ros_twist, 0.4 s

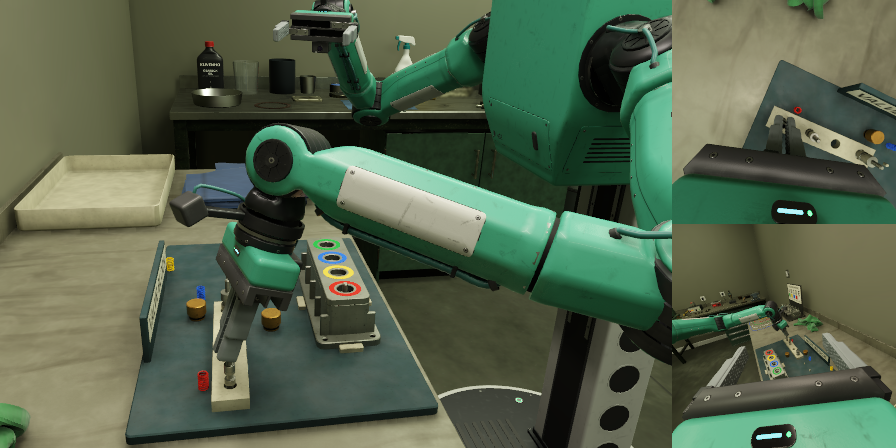R 496 -91 362, 32 94 -13, 95 -32 1, 110. L 643 409 77, 33 10 -94, 26 -96 -1, 6. Camera 624 942 424, -16 -92 -36, -99 16 3

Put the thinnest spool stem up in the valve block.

right_twist: {linear: {x: 0.000, y: 0.000, z: 0.000}, angular: {x: 0.00, y: 0.00, z: 0.00}}
right_gripper: {position: 0.110}
left_twist: {linear: {x: -0.028, y: -0.036, z: 0.145}, angular: {x: 0.00, y: 0.00, z: -0.07}}
left_gripper: {position: 0.000}
